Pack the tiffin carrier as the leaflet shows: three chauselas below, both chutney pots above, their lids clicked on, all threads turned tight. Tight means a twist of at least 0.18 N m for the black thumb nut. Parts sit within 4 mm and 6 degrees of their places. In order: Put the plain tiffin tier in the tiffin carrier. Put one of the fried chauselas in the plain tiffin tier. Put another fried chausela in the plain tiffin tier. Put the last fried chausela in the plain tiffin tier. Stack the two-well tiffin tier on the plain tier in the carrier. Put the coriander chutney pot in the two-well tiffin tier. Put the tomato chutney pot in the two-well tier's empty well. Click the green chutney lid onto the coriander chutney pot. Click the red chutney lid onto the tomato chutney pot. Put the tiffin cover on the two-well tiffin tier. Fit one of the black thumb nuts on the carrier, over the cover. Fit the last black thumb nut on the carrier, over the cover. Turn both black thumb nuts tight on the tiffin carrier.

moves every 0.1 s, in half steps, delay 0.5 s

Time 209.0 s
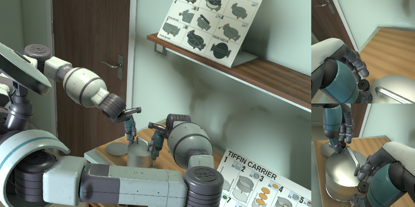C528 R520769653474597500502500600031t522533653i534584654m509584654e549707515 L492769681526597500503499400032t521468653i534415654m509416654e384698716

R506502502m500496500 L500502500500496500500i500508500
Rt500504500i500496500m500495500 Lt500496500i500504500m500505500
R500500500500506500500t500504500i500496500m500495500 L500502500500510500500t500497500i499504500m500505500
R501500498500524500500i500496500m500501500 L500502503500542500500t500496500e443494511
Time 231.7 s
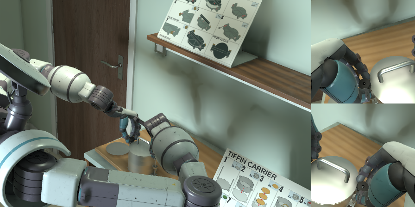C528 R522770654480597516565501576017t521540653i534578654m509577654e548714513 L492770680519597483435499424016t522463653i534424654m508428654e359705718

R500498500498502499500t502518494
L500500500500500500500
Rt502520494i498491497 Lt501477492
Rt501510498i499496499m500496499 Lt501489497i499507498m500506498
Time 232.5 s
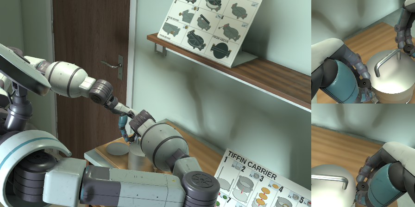C528 R522770654488597522588500547017t521540653i534577654m509577654e548717522 L492770681512596476412499453015t522462653i534424655m509428654e353703718

R502500501499446502500t500499500i500502500m500502500 L498502496500446500500t500501500i500499500m500499499
R504500501499428502500t500495500i500505500m500506500 L497502493502428501500t500505500i499495500m500495500
R504500501500426503500i500505500m500506500e503468458 L500498493502428501500t500507500i499493499m500489499
R503502502503438502500t500502500i499497500m500501500 L501500496502438501500t500497500i499501500m500503500
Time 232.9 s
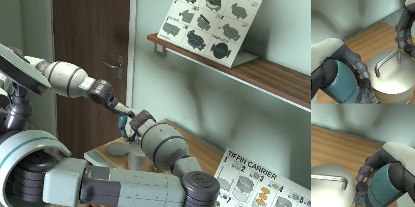C528 R522769654488597522588500548020t521538653i535579655m509578655e548717521 L492769681512596477412500452020t522464653i535422655m509426655e353703718

R503498502503466502500m501500500 L500500500502464501500i499500500m500505500
Li500499500m500504500
R499498502500498500500t500504500i500499500m500501500 Lt499500500m500501500
R497500500 Lt500492498i500505499m500504498
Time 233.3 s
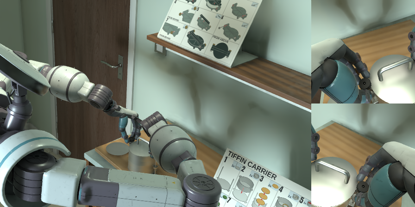C528 R522769653481597514562501578027t521535653i534583655m509582654e549714515 L492769680520596482438499422026t522467653i534419655m509422655e358708718

Rt501500500i500498500m499498500 Lt501482495i499512498m499509497
Rt501507498i499494499m500494499 Lt503473491i498516496m499512495
Rt501510497i499492498m500493498 Lt503474491m499512495
Lt503474491
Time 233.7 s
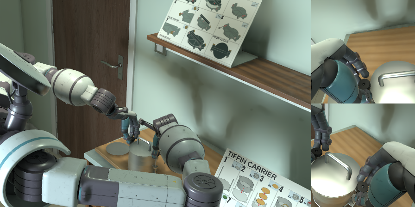C528 R522769654477597510544501590023t521538653i534580655m510583655e549711512 L492770680523597487456499410024t522465653i533417655m509424654e366709718

Rt501513496i499491497m500495498
R501500498500502500500t502515496i499490497m500494498 L500500500500502500500
Rt502517495i498489497m499493498
R500500500500506500500 L500500500500506500500t502479493i499509497m500509496
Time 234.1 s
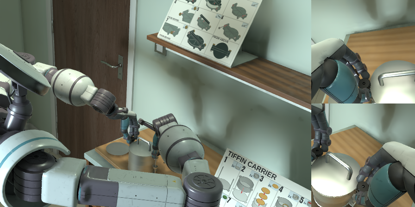C528 R522769654477597510543501590020t521539653i534579655m509580654e549711512 L492770680523597488456499410016t521461652i533423654m508427654e366709718

R500500500500520500500t502517495e500496503 L500498503500520500500t502483495i499507498m500507497
R500500497500534500500 L500498503500532500500
R498500499500540500500 L500500503498538499500t501482495i499508498
R498500499501540498500t503517494i498488496 L500500503498542499500t501479493i498510497m500509496
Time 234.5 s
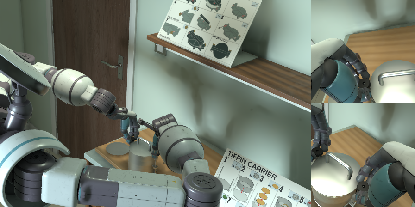C528 R522769654477597510544501590017t521541652i534578655m509579653e549711512 L492770680522597488455499411016t521461652i533422654m508427653e366709718

R498500499500540497500t504521493i498487496m500492497 L500500503498542499500t501477492i498511497m500510496
R498500499498540499500t504522493e500502532 L502500501498542499500t501475491i498513496m499511495e471490499
R498500499500542500500t503517495i498489497m500494498 L502500501498542499500
R498500499500536500500 L502498501498536499500
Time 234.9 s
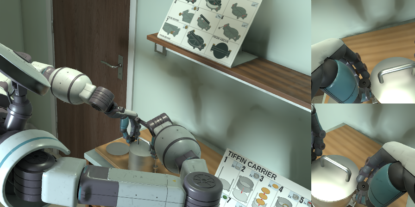C528 R522769654479597515560501580017t521541652i534578655m508578654e549711513 L492770680520597484441499419016t522461653i534422654m509427654e362709718

R501498498498520499500i498489496m500493497 L500498503498520499500
R501500498t504517495
Rt504519494i498488496
Rt504522493i498487496m499492497 L498498499500500500500
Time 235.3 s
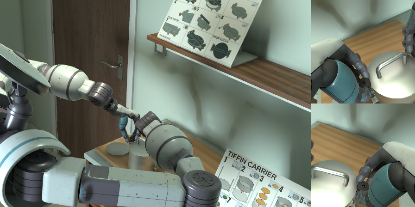C528 R522769654485597520581500558016t520541652i534578655m509578654e549713517 L492770680514597479419499442015t522460652i534422654m509427653e355708718

Rt502515496i498491498m500494498 Lt501484495i498508497m500507497
Rt500503499i499498499m500499499 Lt500496499i500502499m500502499
R500498500500498500500t500499500i500500499m500501500 L497500500500498500500t500501500i500499500m500499500
R500498500500496500500t500499500i500501500
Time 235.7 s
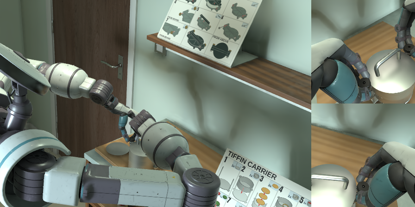C528 R522770654488597522588500547017t521541653i534578655m509578654e548714522 L493770680512596476412499453015t522460652i534422654m508427653e353707718

R501500498500488500500m500501500e502492487 L498500499499488502500t500501500
R502500501500460500500t500499500i500501500m500501500 L500500497499460502500i500499500m500499500e520528499
R503500502500434500500t500497500i500503500m500504500 L499500494502434501500t500503500i500497500m500497500
R504500501500426503500t500493500i500505499m500506500e501476454 L499500494502426501500t499506500i500494500m500491500
R504502501500430503500t501499501i499498500m500502501e501468471 L500500493502432501500t499501500i499500500m501499500
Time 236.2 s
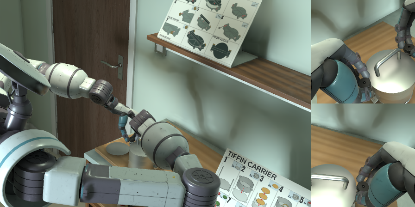C528 R522769654488597522588500548019t520539653i534579655m509579654e548714522 L492770680512596477412499452018t522462653i534420654m508426654e353707718

R503498502502454501500t501504500i500495500m500501501 L501500496503454500500t499496500i499504500m501503500
R500500503502482501500i500495500m500501500 Lm501503500
Rt500506500i500499500 L499500502502496501500i500505500m500504500
Rt500499500i500499500m500499500 Lt500501500i500504500m500499500
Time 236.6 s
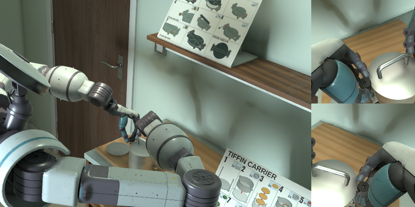C528 R522769654483597517572500570023t521537653i534581655m509581654e549712516 L492770680517596480428498430021t522463653i534418654m508424654e356711718

Rt501508498i499495499m500495499 Li500502500
Rt502517494i498489497m500490497 Lt501492498i499503499m500502499
Rt502521493i498488496m500490496 Lt502482495i499508497m499508497
Rt501514496i499492498m500496499 Lt501486497i499506498m499506498
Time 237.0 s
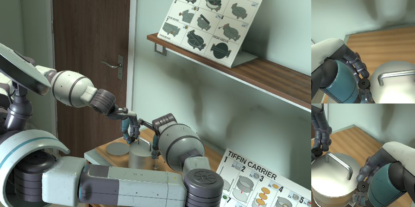C528 R523769654478597510544501590024t522538653i534579655m509585655e549707512 L493770680523596488456499410022t521463653i533420654m509423654e366713718

Rt502517495i499490497m500494499 Lt501488497
Rm500494498 L502498501500502500500t502486496i499508498m500504499
R500500500500502500500t502518494i498489497m500493498 Lt502483495i499510497m500505498
R500500500500504500500 L502500501500504500500
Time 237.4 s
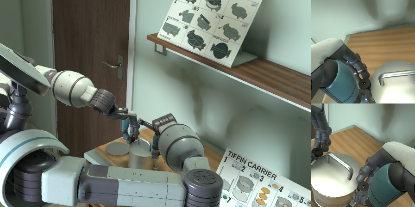C528 R522769654477597510544501590018t521540653i534578655m509581653e549708512 L492770680523597488456499410021t521463653i533421655m509423654e366713718

R500500500500514500500 L500500503500514500500t502482495i498511497m500506498
R500500497500528500500 L500498503500528500500
R498500499500536500500e501500508 L500498503498536499500t502481494m500506498
R498500499500540500500 L500500503498540499500t502478493i498513496m500508497
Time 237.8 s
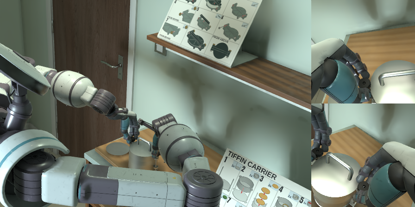C528 R522769654478597511544500590017t521541653i534577655m509580653e549708512 L492770680523597488456499410017t521461653i533421654m508426653e366713718

R498498499500542500500 L500500503498542499500t502476492i498515495m499509496e460486501
R498500499500542500500t503519494i498488496m499492497 L500500503498542499500t502475491
R500500497498540499500t503518494i498489496 L500500503498542499500m499509496
R500498497498540499500t503517495 L500498500498540499500
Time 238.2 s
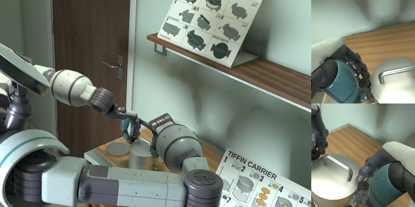C528 R522769654479597513554500584016t521542652i534577655m509580654e549708512 L493770680521597486446499416016t521461653i534421655m509427653e363713718

R498498499498528499500t503519494 L499498502498528499500
hold
Rt503521493i497489496m500492497
Rt504522492i497488496m500491496 L500498500500500500500
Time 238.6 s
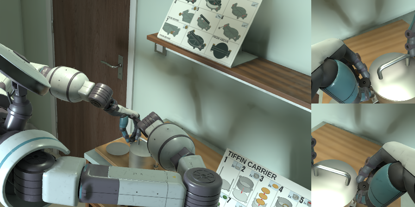C528 R522769654483597520577500564016t521542652i534577655m509580654e549710517 L493770680516597480423499436015t521460653i534421655m508427653e356711718

Rt503520494i498489497m500492497 Lt502479493i498514496m500508497
Rt501508498i499495499m500497499 L497498500t501491498i499506499m500503499
R501498498500498500500t500499500i501500500m500501500e501492496 L497498500500498500500t500500499i500499500m500499500
Ri500501500e501492496 Lt500501500
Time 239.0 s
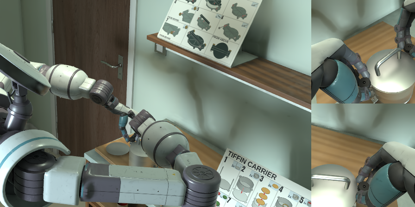C528 R522769654488597522588501547016t521541653i534576654m509580654e549711522 L493770680512596476412499453015t521459652i534421655m508427653e353710718

R500500500500496500500m500501500 L498500499500496500500
R500500500500472500500t500500499i500501500m500501500 L498500496500472500500t500501500i500500499m500499500
R503500500500442500500t500499499i500502499m500503500e502490452 L499500494499444502500t500502500i500498500m500498500
R504500501502430501500t500493500i500506499m500506500 L500500493502432501500t500506500i499495500m500492500e553508501
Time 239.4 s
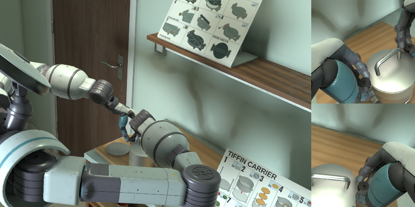C528 R522769654488597522588500547017t521541653i534577655m509580653e549711522 L493770680512596476412499453015t522460653i535421655m508427653e353710718

R504500501500430503500t500492501i499505500m500506501e501470464 L500500493502430501500t500506500m500492500
R503498502500440503500t500500501i499496500m500498501 L501500496502440501500t500498501i499505500m501502501
R502498504502468501500t500504501i499496501m500496501 L498502499502468501500i500506500m501502501
R500500503502490501500t500506500i500495500m500495500 L500500500502490501500i500506500m501503501
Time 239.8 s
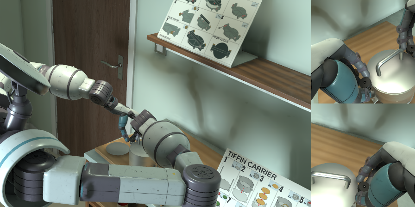C528 R522769654486597520584501555020t521539653i535579655m509581654e549710520 L492769680514596478417499445019t522462653i535419655m508425653e353711718

Rt500505500i500494500m500495500 Lt500494500i500506500m500504500
Rt500505500i500494500m500495500 Lt500499499i500507499m500505500
Rt501500500i500499500m500499500 L500500500i500501499m500505500
Rt501508497i499496498m500496498 Lt500494499i499505499m500501500
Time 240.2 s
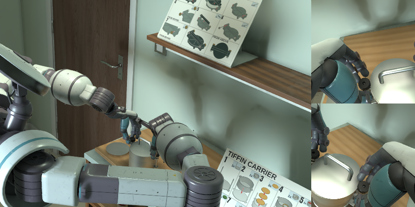C528 R522769653478597511547501588031t521533653i534582655m509587654e549705513 L493769679523596486452499412029t521467653i534416655m508419654e365713718

Rt502519493i498492496m500492496 Lt501482496i498509498m500504498
Rt503528490i498487495m499487495 Lt502475493i498513497m499508496
Rm499488495 Lt502477493
Li498513496m499508496
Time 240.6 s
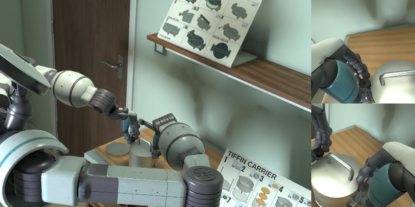C528 R522769654477597510543501590019t521539654i534576655m509581655e549705512 L493769680523597488456499410019t522463654i534422656m509424655e367713718

R502498501500502500500
L500500500500502500500t503478493
R500498500500502500500
R501500498500508500500 L500500503500508500500
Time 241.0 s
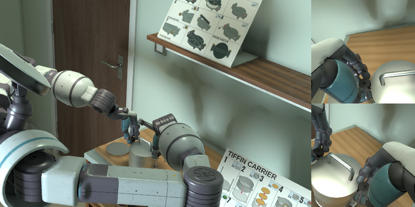C528 R522770654477597510543501590016t521541652i534575654m509580654e549705512 L493769680523597488456499410017t521461654i534422656m509426654e367713718

R500500497500522500500e500496503 L500500503500522500500
R498498499500532500500 L500500503500534500500t503476492i497514495m500508497
R498498499500538500500 L499500504498538499500t503474491i497516494m500509496e458488500
R498498499500542500500 L499500504498540499500t503471490i497518494m500510496
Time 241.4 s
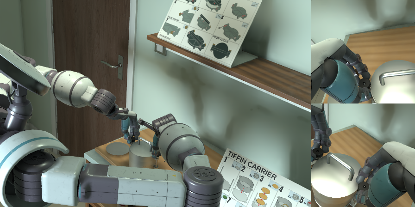C528 R522770654477597511544501590015t522541653i534575654m508579654e549705512 L493769679523597488456499410016t521461653i534423656m508427654e366713718

R498498499501542498500 L500500503498542499500
R500498497500540497500 L499500502498542499500t503470489
R498498499498540499500 L500500503498542499500t503471489
R498498499500536500500e499496536 L500500503498536499500
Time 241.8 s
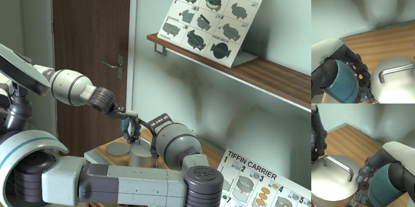C528 R522770654479597514557501582015t521542652i534575654m508580654e549705513 L493769680520597485443499418015t522461653i534422656m508427654e362713718

R498498499500520500500 L499500502498520499500e490492500
hold
hold
Rt506521493i497490497m500489496 L498500499500498500500t502476492i496517495m499509496
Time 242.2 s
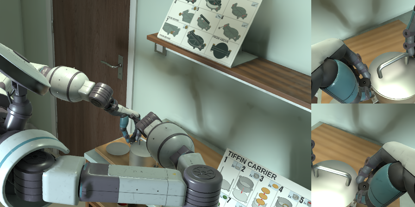C528 R522770654485597520579500561015t521542652i534575654m508580654e549707518 L493770680515597479421499439015t522460653i535422656m509427654e355711718

R501498498500498500500t502509498i499496499m500495499 Lt501490497i498507498m500504498
Rt500499500i501500500m499500500 L497500500499498502500t500501500i501500500m501500500
R501498498500492500500i501500500m500501500 L497500500499492502500i500499500m500499500
R504500498500466500500i500501500 L500500497499468502500
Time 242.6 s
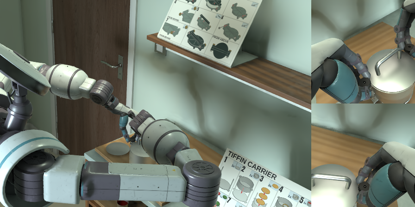C528 R522770654488597522588500547015t518542652i534575654m508580654e549707522 L493770680512596476412499453014t522459653i535422656m509427654e353710718

R506502499499440502500t500500499m500501499 L500502493502442501500t500500499i499499500m500499500
R507502497499430502500t499499499i499503499m500502499e499488453 L501500491502430501500t500501500i500498500m500498500e552510503
R507500500502430501500t502499500i499501500m501500500e499468467 L503500492502430501500t500499500i499502499m500499500e568504501
R504500501503452502500t503509499i498494499m501495499 L502500497502452501500t500492498i498510497m500504498e554502499
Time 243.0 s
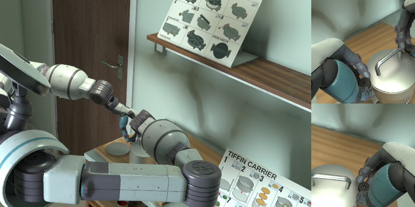C528 R522769654488597522588500548017t518540653i535575654m508581655e549707522 L493769680512596477412499452017t523461653i535421656m509426654e353710718

R502500501502480501500t504519495i498488497m500490497 L501500498502480501500t501480495i497515496m499509497
Rt504527491i498485495m499487495 Lt504471490i497516495m499514495
R499500502t503525491m499491496 L497500500t504475492i498513496m499511496
Rt502523492i498487496m500492497 Lt504480494i498511497m500508497
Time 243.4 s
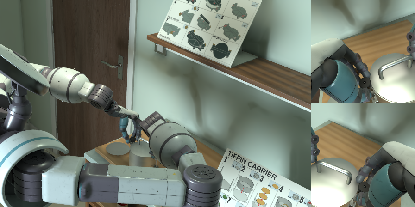C528 R522770653481597515565501576021t519539652i535578654m508583654e549706515 L493769679519596482435499424021t522463653i535419656m509424654e359712718

Rt502522493 Lt504478493i498513496m500509496
Rt502521493m500493497 L500500500500502500500t503480494i498512497m500508497
R500498500502502501500t502520494i497489497m500494498
Rt502519494 Li497511496
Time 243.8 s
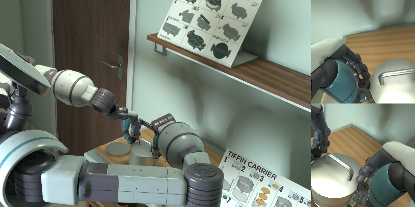C528 R523769653478597511547501588017t521540652i534577654m509578653e549702512 L493769679523597487453499412016t520461653i534424655m509425654e366712718

Rt502518494i498490497m500494498 L500502500500502500500
R499500502t502517495m500495498 L502502501500510500500
Rt501516495i498490497 L500500503500518500500
Rt501515495 L500500503500524500500t503477492i498512496m499509496
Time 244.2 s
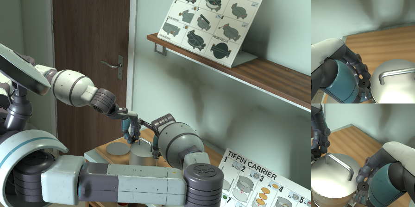C528 R523769653478597511547501588016t520541652i535576654m509578653e549702512 L493769679522597487452499412016t521461653i535424655m509426654e366712718

Ri498491497 L500500503498528499500t502479493m499508496
Rt502514496m500495499 L500500503498530499500t502477493i498513496
R500500500t502515495 L500500503498530499500
Rt502516495 L502500501500530500500t502475491i497514495m500509496
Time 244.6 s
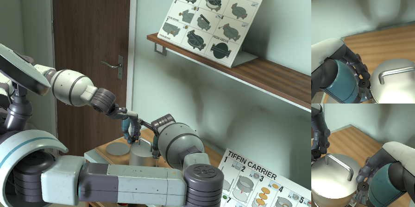C528 R523769653478597512548500588017t520541652i534577655m509579653e549703512 L493769679521597486448499415016t521461653i534424655m509426654e365712718

L502500501500528500500t503472490i497516495m500510496e480490501
L500500503498528499500t502476492i497514496m500508497
L502500501498528499500t502478493i498513496m500507497
L502500501498520499500t502475491i497515495m500509496
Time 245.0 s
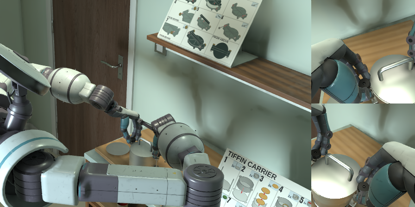C528 R523769653478597512548500588017t519540652i534577655m509579654e549703512 L493769679518597482431499428015t522461653i534424655m508426653e359712718

Lt502479493i498513496m500507497
L500500500500502500500t501480494i498512496
hold
hold
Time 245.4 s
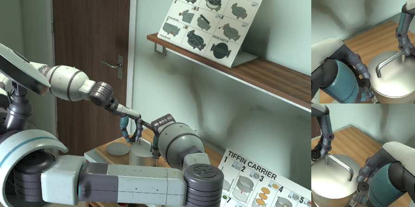C528 R523769653478597512548500588017t519540652i534577655m509579654e549702512 L493769680514597478417499444015t522461653i534423655m509426654e355710718

hold
L498500499
R499498502
L498500499t501479493
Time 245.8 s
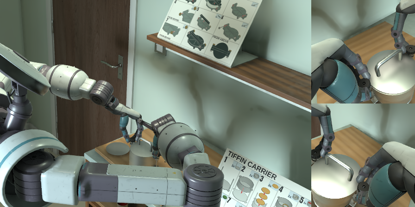C528 R523769653478597512548500588017t519540652i534577655m509579654e549703512 L493769680512597477414499450016t522461653i535423655m509426654e354710718

Lt502478493i497513496
L498500499t501480494i497512496
hold
R498498499t502515496 Lt501487496i499508497m500505498
Lt500497499i500502499m500501499
L498500499500498500500t500501500i501500500m500499500
Li500499500
L498500499500490500500m500499500
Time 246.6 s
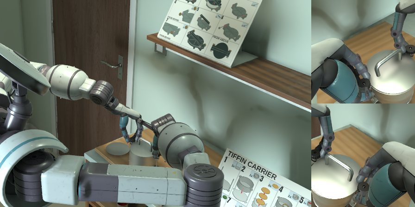C528 R523769653478597512548500588017t519541652i534577655m509579654e549702512 L493769680513597477414499450016t522461653i534423655m509426654e354710718

Rt502513496 L497500498499464502500t500501500i499499500
L498500496499440502500t500504500i499497500m500496500e538506502
Rm499496498 L499500494502428501500t500508500i499493500m500492500
Ri499492497 L499498494503434500500t500496499i499502499m500502500
L500498497503462500500t500493500i500503500m500504501
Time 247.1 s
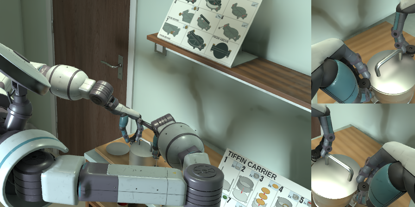C528 R523769653478597512548500588017t519541652i534577655m509579654e549702512 L493769680513597478415499448020t522463653i535421655m509424654e354710718

Rt502514496i498491497m500495498 Lt500494500i500502499m500504500
Rt502515495i498490497m500494498 Lt500499500i500501500
Rt502516495 Lt501491497i499505498m500504498
Lt501482494i499510497m500508496
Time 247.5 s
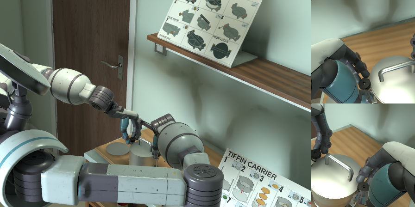C528 R523769653478597512548500588017t519541652i534577655m509579654e549703512 L493769679521596484445498417030t521468653i534416655m509418654e361712718

Lt502477492i498512496m499510495
Lt502482495i499509498m499507498
Lt502482495i498509498
L500500500t502479493i498511497m500508497
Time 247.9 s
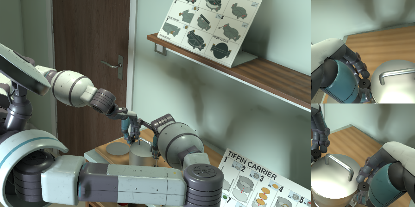C528 R522769653478597512548500588017t519541652i534577654m508579654e549703512 L493769679523597487454499411021t522463654i534420655m509423654e366713718

Lt503476492i498512496m500509496
Lt502480494i498511497m500507497
L500500500500502500500t502483495i499509498m500506498
Le500494500
L500500500500504500500i498509497
L502500501500514500500m500506497
L500500503499522502500
L500500503498526499500
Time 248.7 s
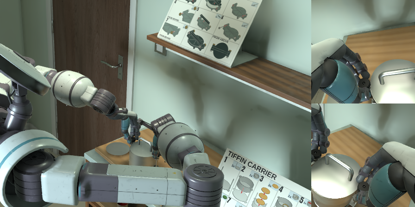C528 R522769653478597512548500588017t519541652i534577654m508579654e549703512 L493769679523597488453499411016t521460653i534422654m509425653e366713718

L502500501498528499500i499510497
L500500500498530499500t502481494i499511497m500506498e470490501
L500500500498530499500t501483494i499510497
L502500501500530500500
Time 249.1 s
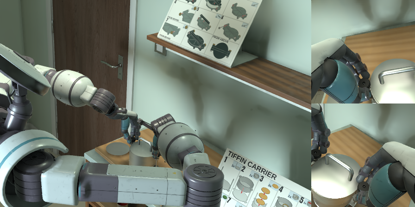C528 R522769653478597512548500588017t519541652i534577654m508579654e549703512 L493769679522597487449500414016t521460653i533422654m509425654e365713718

L502500501500530500500t501483495
L502500501498528499500
L500498500498526499500
hold
